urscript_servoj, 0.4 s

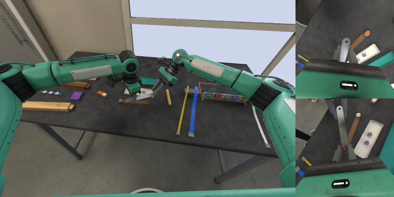R joints 77 30 -80 78 -63 76 -74, 632 -58 90, -28 59 -76, 90 43 0, 21. L joints 87 26 -90 98 87 -89 7, 578 59 92, 0 0 -100, 91 42 0, 24. Torso joints 624. Camera 137 -3 564, 68 -2 -73, -3 -100 0
servoj([1.3364, 0.5291, -1.4042, 1.3556, -1.1016, 1.3346, -1.2840]) # right
rq_move(207) # right
servoj([1.5156, 0.4466, -1.5788, 1.7021, 1.5101, -1.5450, 0.1183]) # left
rq_move(199) # left
set_torso([0.624])

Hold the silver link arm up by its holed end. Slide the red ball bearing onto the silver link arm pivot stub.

servoj([1.3329, 0.5293, -1.4053, 1.3578, -1.1043, 1.3299, -1.2843]) # right
rq_move(254) # right
servoj([1.5152, 0.4492, -1.5766, 1.7052, 1.5103, -1.5416, 0.1145]) # left
rq_move(255) # left
